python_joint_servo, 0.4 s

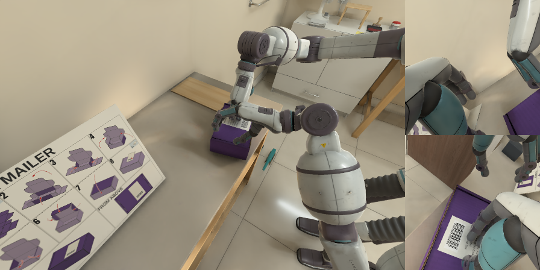R joints 85 40 -55 109 78 -82 -21, 658 -75 901, -2 -16 -99, 19 97 -16, 26, tips 22 35 153, 30 82 154, 6 81 154. L joints 49 24 -32 135 -12 -83 32, 674 101 956, 54 11 -84, -84 9 -53, 62, tips 21 -17 153, 30 -99 155, 6 -100 154. Torso joints 417. Base. Camera 640 544 1416, 18 -65 -74, -96 -29 2
right.servo_j([1.476, 0.695, -0.964, 1.895, 1.361, -1.425, -0.365])
right.gripper.move(0.026)
right.move_thumb(0.022, 0.035, 0.153)
right.move_index(0.030, 0.082, 0.154)
right.move_middle(0.006, 0.081, 0.154)
left.servo_j([0.847, 0.424, -0.561, 2.358, -0.209, -1.451, 0.560])
left.gripper.move(0.062)
left.move_thumb(0.021, -0.017, 0.153)
left.move_index(0.030, -0.099, 0.155)
left.move_middle(0.006, -0.100, 0.154)
torso.move(0.417)
base.move(0.000, 0.000, 0.000)

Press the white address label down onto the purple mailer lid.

right.servo_j([1.459, 0.696, -0.969, 1.888, 1.348, -1.409, -0.378])
right.gripper.move(0.025)
right.move_index(0.030, 0.081, 0.154)
left.servo_j([0.848, 0.423, -0.562, 2.353, -0.210, -1.449, 0.560])
